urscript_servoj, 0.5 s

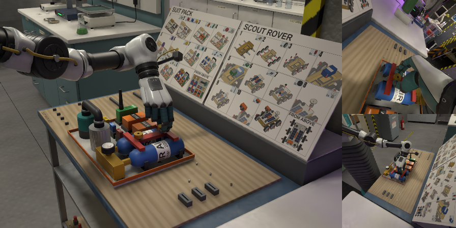R joints 56 6 25 -27 -102 123, 540 -396 80, 0 0 -100, -64 -77 0, 17, tips 16 29 124, 24 61 125, 7 62 126, -10 43 56, -22 42 51. Torso joints 445. Base. Camera -265 -834 535, 81 41 -42, 45 -89 0
servoj([0.9828, 0.1099, 0.4397, -0.4783, -1.7883, 2.1495])
rq_move(209)
set_thumb([0.016, 0.029, 0.124])
set_index([0.024, 0.061, 0.125])
set_middle([0.007, 0.062, 0.126])
set_ring([-0.010, 0.043, 0.056])
set_little([-0.022, 0.042, 0.051])
set_torso([0.445])
set_base([0.000, 0.000, 0.0000])

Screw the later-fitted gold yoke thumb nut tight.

servoj([0.9512, 0.1077, 0.4993, -0.4905, -1.7951, 2.1008])
rq_move(183)
set_thumb([0.016, 0.023, 0.124])
set_index([0.024, 0.067, 0.125])
set_middle([0.007, 0.068, 0.126])
set_ring([-0.010, 0.044, 0.055])
set_little([-0.021, 0.041, 0.052])
set_base([0.000, 0.000, -0.0001])
